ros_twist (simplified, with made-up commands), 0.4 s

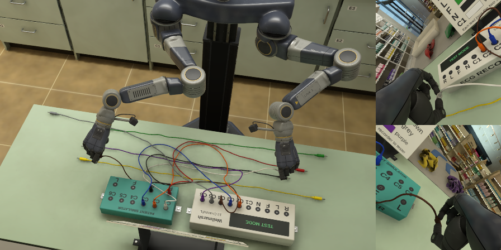R 602 -368 127, 13 -19 -97, 98 -11 15, 1, tips 18 35 106, 18 57 108, 7 45 63, -10 43 56, -22 42 51. L 550 313 137, 9 20 -98, -98 -18 -12, 1, tips 17 -35 106, 20 -57 108, 7 -45 63, -10 -43 56, -22 -42 51. Base. Camera 1362 103 1427, -60 -10 -80, -18 98 1

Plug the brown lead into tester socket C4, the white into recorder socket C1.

right_twist: {linear: {x: 0.001, y: 0.133, z: 0.022}, angular: {x: 0.69, y: -0.10, z: -0.17}}
right_gripper: {position: 0.000}
right_thumb: {thumb_x: -0.003, thumb_y: -0.025, thumb_z: 0.018}
right_index: {index_x: -0.005, index_y: 0.022, index_z: 0.018}
right_middle: {middle_x: 0.000, middle_y: 0.002, middle_z: -0.002}
right_ring: {ring_x: 0.001, ring_y: 0.004, ring_z: -0.002}
right_little: {little_x: 0.000, little_y: 0.000, little_z: 0.000}
left_twist: {linear: {x: 0.055, y: -0.048, z: 0.028}, angular: {x: -0.68, y: -0.15, z: 0.14}}
left_gripper: {position: 0.000}
left_thumb: {thumb_x: 0.000, thumb_y: 0.000, thumb_z: 0.000}
left_index: {index_x: 0.000, index_y: 0.000, index_z: 0.000}
left_middle: {middle_x: 0.000, middle_y: 0.000, middle_z: 0.000}
left_ring: {ring_x: 0.000, ring_y: 0.000, ring_z: 0.000}
left_little: {little_x: 0.000, little_y: 0.000, little_z: 0.000}
cmd_vel: {linear: {x: 0.000, y: 0.000}, angular: {z: 0.000}}
